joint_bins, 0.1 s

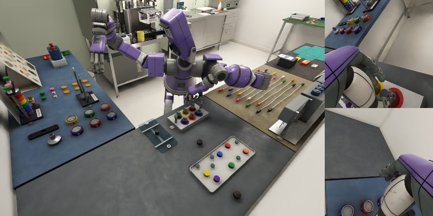R joints 54 118 23 90 -64 90 -169, 402 -418 307, 0 0 -100, 100 0 0, 96, tips 15 -12 123, 21 106 124, 4 106 125, -13 107 122. L joints 136 52 -74 128 114 -68 -8, 375 48 85, 0 1 -100, -5 100 1, 29, tips 15 -25 124, 24 -69 125, 6 -70 125, -10 -41 63. Torso joints 251. Base. Camera 1146 -97 672, -77 -3 -64, -5 100 1

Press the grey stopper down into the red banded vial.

128 128 128 128 128 128 128 255 128 128 128 128 128 128 128 128 128 128 128 128 129 123 126 126 126 130 131 78 128 128 128 128 128 128 128 128 128 128 128 128 128 128 128 128
